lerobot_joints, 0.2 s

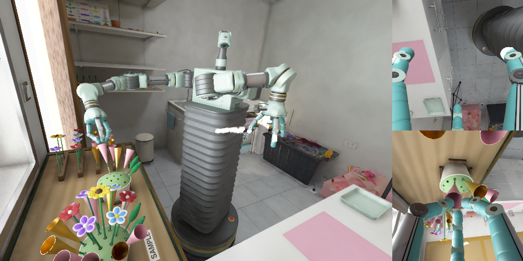R joints 86 35 -94 53 -79 82 35, 652 -206 224, 8 57 -82, -69 62 37, 15, tips 0 -16 146, 13 8 147, -14 8 147. L joints 94 -11 72 139 30 124 97, 254 400 325, 0 0 -100, 0 -100 0, 142, tips 0 82 147, 71 -41 147, -71 -41 147. Torso joints 450. Base. Camera 1004 574 591, -75 -55 -36, -61 79 8
{"right_j1.pos": 86.3, "right_j2.pos": 34.5, "right_j3.pos": -94.0, "right_j4.pos": 53.2, "right_j5.pos": -79.1, "right_j6.pos": 81.9, "right_j7.pos": 34.5, "right_grip.pos": 11, "right_thumb_x.pos": 0.0, "right_thumb_y.pos": -15.6, "right_thumb_z.pos": 146.4, "right_index_x.pos": 13.4, "right_index_y.pos": 7.9, "right_index_z.pos": 146.8, "right_middle_x.pos": -13.5, "right_middle_y.pos": 7.9, "right_middle_z.pos": 146.8, "left_j1.pos": 93.9, "left_j2.pos": -11.0, "left_j3.pos": 71.8, "left_j4.pos": 139.3, "left_j5.pos": 30.1, "left_j6.pos": 123.5, "left_j7.pos": 96.8, "left_grip.pos": 100, "left_thumb_x.pos": 0.0, "left_thumb_y.pos": 82.0, "left_thumb_z.pos": 146.6, "left_index_x.pos": 71.1, "left_index_y.pos": -41.0, "left_index_z.pos": 146.5, "left_middle_x.pos": -71.1, "left_middle_y.pos": -41.0, "left_middle_z.pos": 146.5, "t1.pos": 450.3, "forward.pos": 0.0, "left.pos": 0.0, "turn_left.pos": 0.0}

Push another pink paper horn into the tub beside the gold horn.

{"right_j1.pos": 86.0, "right_j2.pos": 33.4, "right_j3.pos": -94.1, "right_j4.pos": 50.1, "right_j5.pos": -78.9, "right_j6.pos": 83.0, "right_j7.pos": 32.2, "right_grip.pos": 11, "right_thumb_x.pos": 0.0, "right_thumb_y.pos": -15.5, "right_thumb_z.pos": 147.3, "right_index_x.pos": 13.6, "right_index_y.pos": 8.1, "right_index_z.pos": 146.9, "right_middle_x.pos": -13.4, "right_middle_y.pos": 7.8, "right_middle_z.pos": 146.8, "left_j1.pos": 93.9, "left_j2.pos": -11.0, "left_j3.pos": 71.8, "left_j4.pos": 139.4, "left_j5.pos": 30.1, "left_j6.pos": 123.5, "left_j7.pos": 96.8, "left_grip.pos": 100, "left_thumb_x.pos": 0.0, "left_thumb_y.pos": 82.0, "left_thumb_z.pos": 146.6, "left_index_x.pos": 71.1, "left_index_y.pos": -41.0, "left_index_z.pos": 146.5, "left_middle_x.pos": -71.1, "left_middle_y.pos": -41.1, "left_middle_z.pos": 146.5, "t1.pos": 450.3, "forward.pos": -0.1, "left.pos": 0.0, "turn_left.pos": 0.0}
